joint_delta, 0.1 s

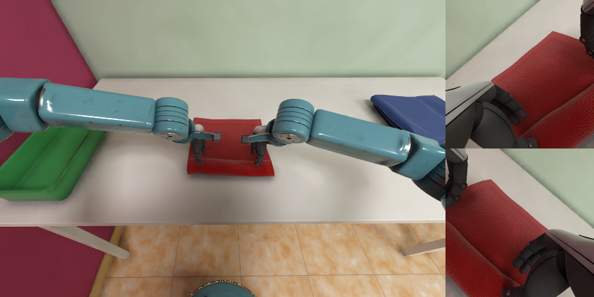R joints 77 36 -77 113 46 -84 75, 508 -105 856, -14 8 -99, 99 0 -14, 32, tips 15 24 124, 21 71 125, 4 71 125. L joints 104 28 -109 108 57 -66 93, 515 69 855, -15 -9 -99, -99 0 15, 32, tips 15 -23 124, 21 -71 125, 4 -71 126. Torso joints 242. Base. Head 0 50. Camera 172 0 1292, 64 0 -77, 0 -100 0

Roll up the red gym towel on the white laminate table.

R480520481573398496552508t500496500i500504500m500504500 L499510480574381466594508t500504500i500496500m500496500 B500500500
